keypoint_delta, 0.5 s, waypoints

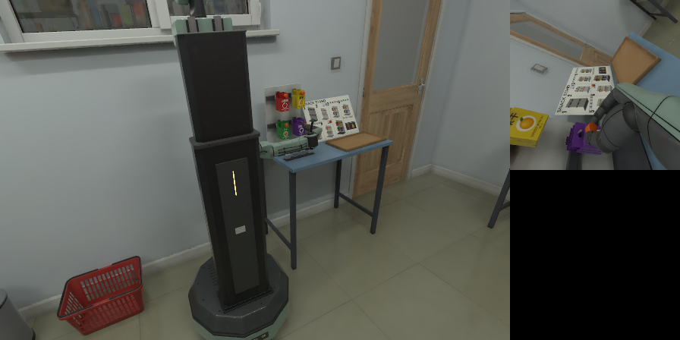R 291 449 1552, -38 -12 92, 86 31 40, 8, tips 19 36 148, 21 71 150, 8 54 76, -14 52 67. Base. Camera 622, -3 43 90, 100 8 0

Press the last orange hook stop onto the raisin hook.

R495500507508503504495498498t501515496i502487495m500500500r500500500 B500500500
